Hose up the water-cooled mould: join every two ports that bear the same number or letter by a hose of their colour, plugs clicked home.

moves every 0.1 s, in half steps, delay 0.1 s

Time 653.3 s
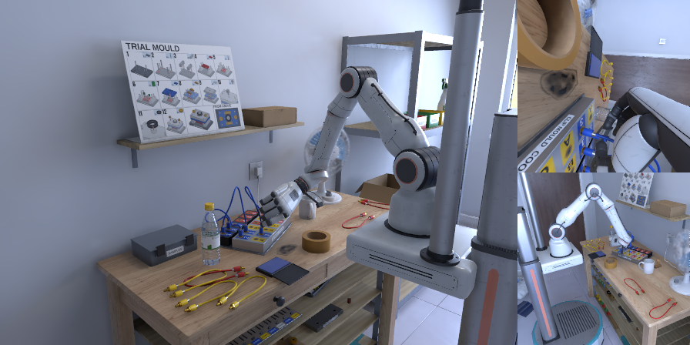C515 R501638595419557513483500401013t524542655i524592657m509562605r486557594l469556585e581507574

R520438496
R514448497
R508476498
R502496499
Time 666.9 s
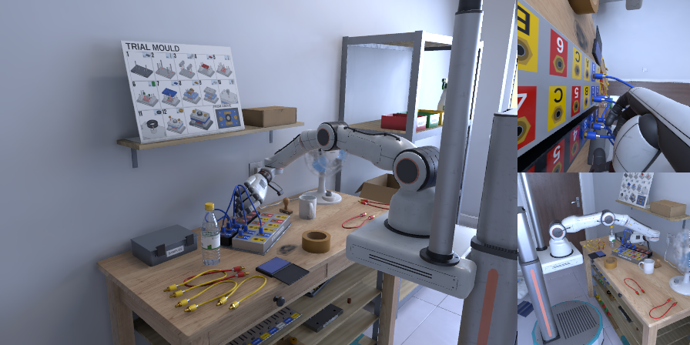C515 R476640621424562480517489402030t523530657i523602658m509562605r486557595l470556585e566552590

R534426508500524500500
R537420509499524498500
R537414509499522498500
R536414508500518500500
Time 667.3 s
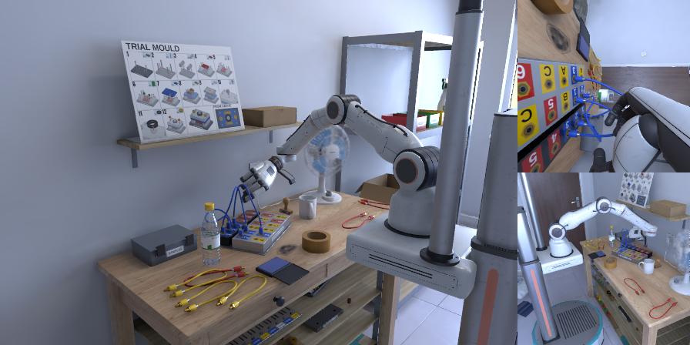C515 R482625624422562494499489401030t523530657i523602658m509562605r486557594l470556585e574528586

R534412508498512501500
R533414509498506501500
R530420509500502500500
R526428506
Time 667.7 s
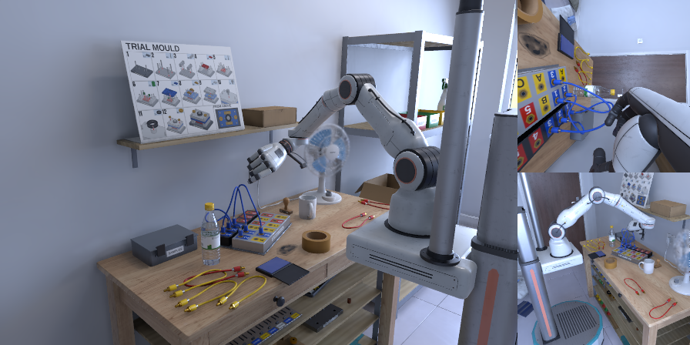C515 R490606627421562503488489401030t523530657i523602658m509562605r486557594l470556585e582513580

R514458501
R504488500
hold
hold
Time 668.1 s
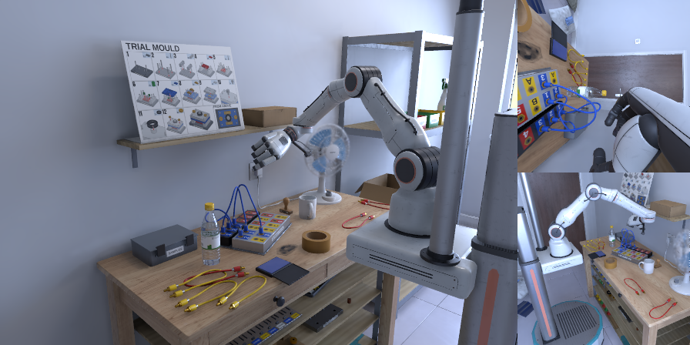C515 R493596628422562503488490401030t523530657i523602658m509562605r486557594l470556585e585508577

R514500513493512504500t501503498i501497498
R529500527485526506500t501509498i501492499
R541500532481532506500t500502500i500499500
R546500530481532506500t500507497i501493497m500500498r500500498l500500498
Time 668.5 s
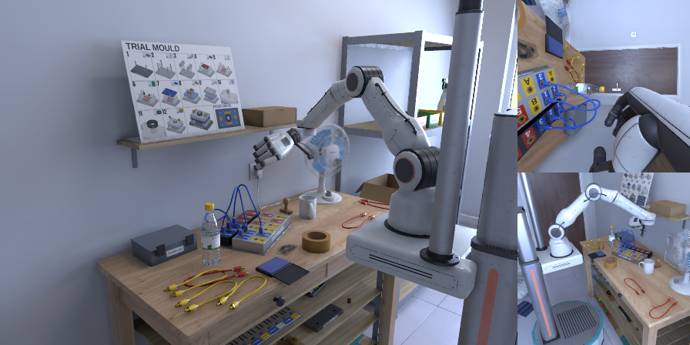C515 R496596631421561507479484404025t524534655i524599657m509562605r486557594l470556585e587508578

R553502526481530506500t500497499i501497499m499500500r500500499l500499500
R555502525481530506500t501502500i501495500m500500501l500500501
R558504523481530506500t501503501i500497501r500500501
R559504520481530506500
